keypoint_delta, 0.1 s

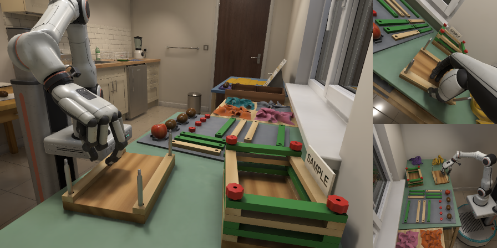R -210 281 547, 2 100 -2, 98 -2 -21, 29, tips 21 40 176, 34 91 178, 9 91 178, -14 60 82, -31 58 74. Base. Camera 347, 1 32 95, 100 -4 0

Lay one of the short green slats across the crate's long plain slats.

R515465510503498508490500498t500501500i500501500m500500500r500497509l501498507 B500500500
